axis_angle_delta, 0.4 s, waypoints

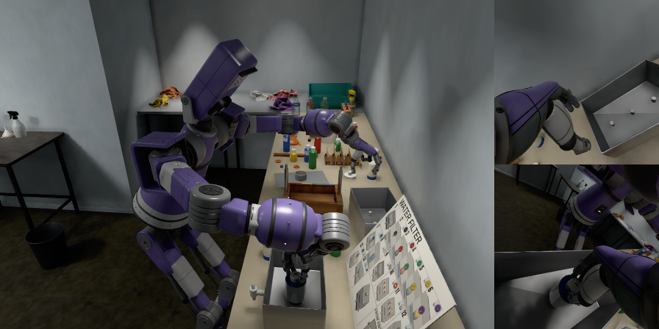R 498 -270 146, 0 0 -100, -85 53 0, 24, tips 15 28 125, 24 66 126, 6 67 126, -10 41 66. L 599 327 192, 0 0 -100, -93 -36 0, 64, tips 15 -7 124, 24 -86 125, 6 -86 125, -10 -40 66. Base. Camera 689 -962 818, -38 82 -43, 92 40 -4

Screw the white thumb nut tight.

right position: -0.1 0.0 0.0; rotation: 0.00 0.00 -1.00 33.3; gripper: 0.6; thumb: 0.4 3.2 -1.4; index: -0.3 -1.6 -0.6; middle: -0.1 -1.6 -0.8; ring: 0.0 0.0 -0.2
left position: 0.0 0.0 0.0; gripper: 6.4; thumb: 0.0 0.0 0.0; index: 0.0 0.0 0.0; middle: 0.0 0.0 0.0; ring: 0.0 0.0 0.0
base: 0.0 0.0 0.0
